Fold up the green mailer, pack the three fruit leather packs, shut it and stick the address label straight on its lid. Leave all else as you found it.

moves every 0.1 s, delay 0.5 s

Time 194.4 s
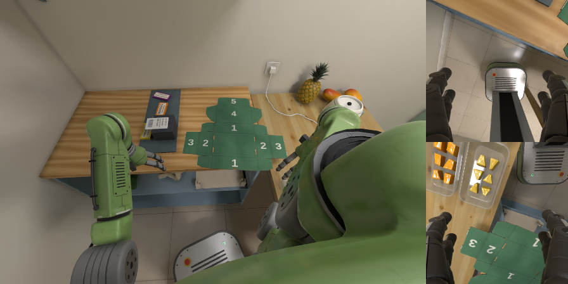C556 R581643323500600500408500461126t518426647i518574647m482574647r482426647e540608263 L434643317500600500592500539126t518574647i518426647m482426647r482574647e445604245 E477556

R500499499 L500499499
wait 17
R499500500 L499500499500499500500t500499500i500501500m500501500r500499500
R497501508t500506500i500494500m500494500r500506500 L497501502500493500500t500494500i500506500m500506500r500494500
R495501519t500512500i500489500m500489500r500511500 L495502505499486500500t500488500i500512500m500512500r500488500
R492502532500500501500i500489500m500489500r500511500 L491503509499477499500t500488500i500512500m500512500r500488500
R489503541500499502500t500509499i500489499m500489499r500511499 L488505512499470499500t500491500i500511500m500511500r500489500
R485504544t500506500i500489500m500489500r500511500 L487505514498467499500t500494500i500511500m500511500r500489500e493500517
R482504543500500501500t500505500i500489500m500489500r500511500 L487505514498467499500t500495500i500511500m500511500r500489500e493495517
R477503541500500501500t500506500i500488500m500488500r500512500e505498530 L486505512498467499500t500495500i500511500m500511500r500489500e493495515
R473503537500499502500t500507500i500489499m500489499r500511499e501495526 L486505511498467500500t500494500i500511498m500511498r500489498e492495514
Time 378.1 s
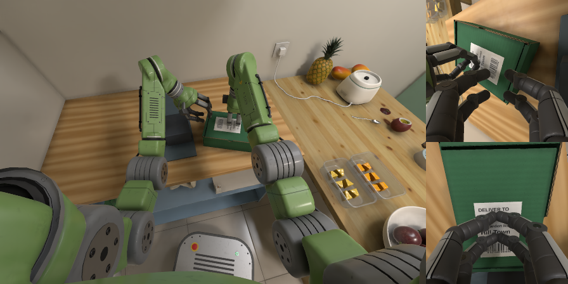C556 R522635371500600500484500401000t518494646i518505646m482506645r482495645e537587297 L492623370560580504420560495019t519518647i518482646m482482647r482518646e453610300 E508556

R484510500 L479493489500484500500
R492515500 L478492489500482500500
R498511499 L478492489500482500500
R500507498t500504499i500493497m500493497r500506497 L478492489500482500500
R500498498t500509497i500487494m500487494r500513494 L478493491500482500500
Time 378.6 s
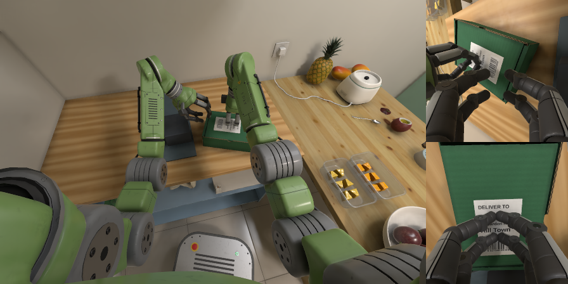C556 R519635371500600500484500401000t518492646i518505646m482507646r482494646e536587297 L490623370560580506420560491019t519518647i518482646m482482647r482518646e452610298 E508556

R497491499t500510496i500485493m500485493r500515493 L480494492499483500500
R492490500m500485493 L485495493499488500500
R489497500t500510495i500484492m500485493r500515493 L492496494500493501500
R491509499
R495514500
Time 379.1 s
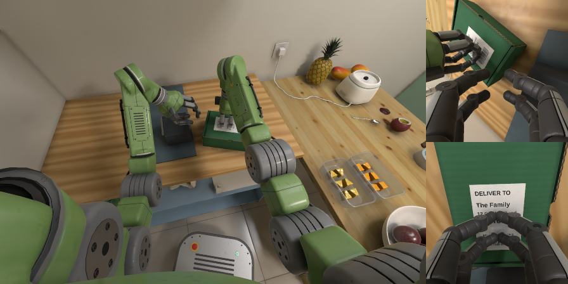C556 R515637373500600501484501401000t518493645i518505646m482507645r482494645e534588299 L478619365555580526428560467019t519518647i518482646m482482647r482518646e449617289 E508556

R499511500 L501500500
R500510499
hold
R501507498
R501497498
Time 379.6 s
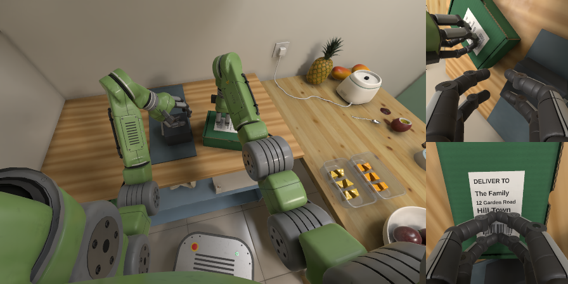C556 R511637373500600500484500401000t518494646i518504646m482506645r482495645e532587299 L471616362548580535435560453019t519518647i518482646m482482647r482518646e448618284 E508556

R501484498
R503466498t500510496i500485493
R509457495
R521463492
R533473490500501500500
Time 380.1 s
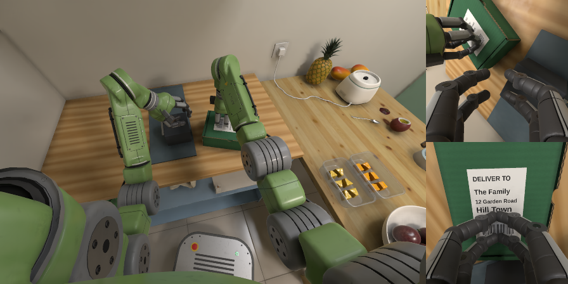C555 R510638374500600501484501401000t518494645i518505645m482506645r482496645e531588301 L471617363548580535435560453019t519518647i518482646m482482647r482518646e448618285 E508556

R541483488i500484492
R544488488
R544489488t500506497i500490495m500491496r500509496
R544489487t500501499i500497499m500497499r500502499
R544488486e519495491
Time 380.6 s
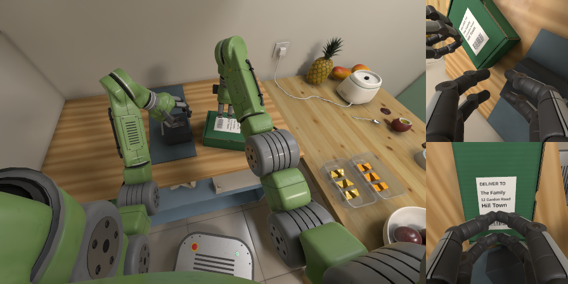C556 R514622372500600501484501401000t518494646i518505646m482506645r482496645e534579299 L471617362549580535435560453019t519518647i518482646m482482647r482518646e448618284 E508556

R540489487t500501499m500497499e517498493
R528493491m500497499
R516496495
R507499498
hold
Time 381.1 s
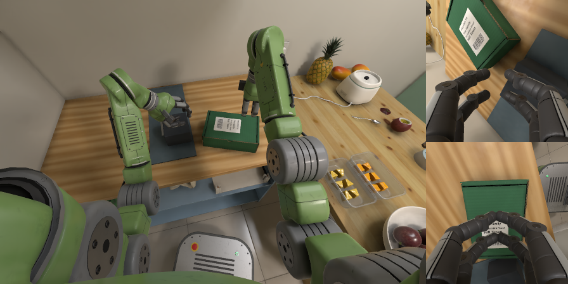C556 R536615366500600501483501401000t518493646i518505646m482507646r482495646e544576292 L471617362549580535435560453019t519518647i518482646m482482647r482518646e448618284 E508556

hold
R500499498
hold
hold
hold
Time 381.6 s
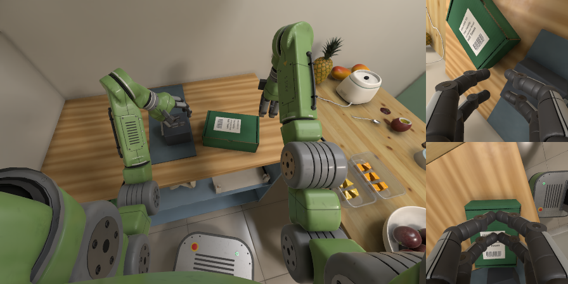C556 R549612362500600500483500401000t518492646i518505646m482507646r482494646e550574289 L471617362548580535435560453019t519518647i518482646m482482647r482518646e448618284 E508556

hold
L499499499
hold
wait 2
Ri500497499m500498499r500502499
Rt500498500i500502500m500502500r500498500
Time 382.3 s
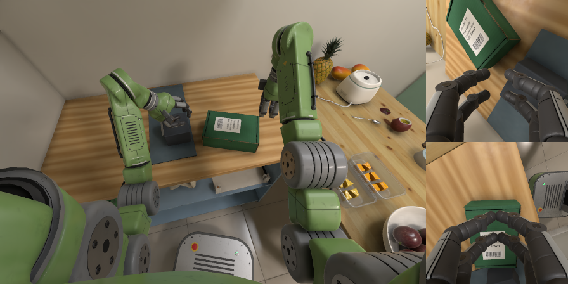C556 R549612362500600500483500401000t518492646i518505646m482507646r482494646e550574289 L471617362548580535435560453019t519518647i518482646m482482647r482518646e448618284 E508556

Rt500492500i500510500m500509500r500490500
Rt500490501i500514501m500512501r500487501
Rm500510501
Rt500496500i500507500
Rm500502500r500498500
hold
Ri500499500m500499500r500501500
Ri500499500
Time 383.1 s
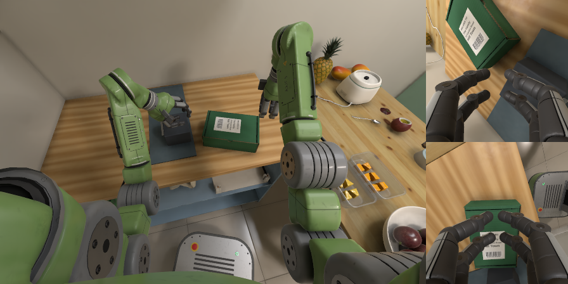C556 R549612362500600500483500401010t518486646i518512646m482513646r482487646e550574289 L470617362548580535435560453019t519518647i518482646m482482647r482518646e448618284 E508556

hold
hold
hold
hold
hold
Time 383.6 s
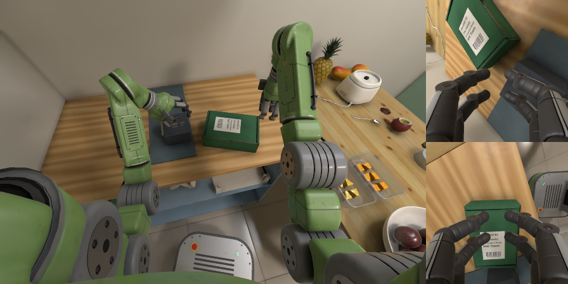C556 R549612362500600500483500401021t518482646i518519646m482519647r482481647e550574289 L470617362548580535435560453019t519518647i518482646m482482647r482518646e448618284 E508556

hold
hold
hold
hold
hold
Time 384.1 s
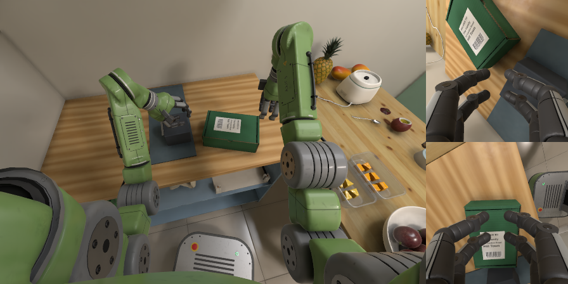C556 R549612362500600500483500401020t518482646i518518646m482518647r482482647e550574289 L470617362548580535435560453019t519518647i518482646m482482647r482518646e448618284 E508556

done
